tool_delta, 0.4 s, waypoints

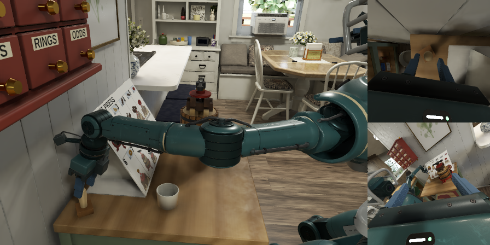R 653 104 1161, -95 7 -30, -25 41 88, 110. L -263 466 619, -30 95 8, 28 0 96, 45. Base. Camera 550, 1 40 92, 100 -2 0

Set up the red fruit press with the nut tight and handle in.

R500500500 L498498538499499500500 B500500500
